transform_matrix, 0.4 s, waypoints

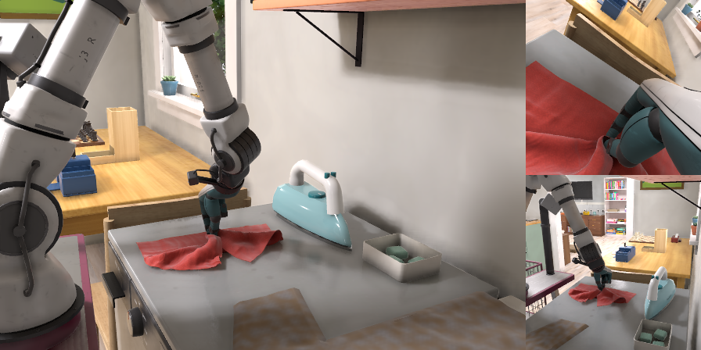R 626 119 875, 0 0 -100, -3 100 0, 0, tips 14 41 122, 17 55 124, 7 45 65, -10 42 58. Camera 358 -849 1288, 35 89 -27, 93 -37 1
matrix: -1.000 -0.026 0.002 0.626 -0.026 1.000 0.003 0.119 -0.002 0.003 -1.000 0.875; gripper: 0.000; thumb: 0.014 0.041 0.122; index: 0.017 0.055 0.124; middle: 0.007 0.045 0.065; ring: -0.010 0.042 0.058

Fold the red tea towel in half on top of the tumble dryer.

matrix: -1.000 -0.026 0.003 0.626 -0.026 1.000 0.003 0.119 -0.003 0.003 -1.000 0.875; gripper: 0.015; thumb: 0.015 0.027 0.124; index: 0.015 0.067 0.125; middle: 0.007 0.044 0.074; ring: -0.010 0.040 0.065
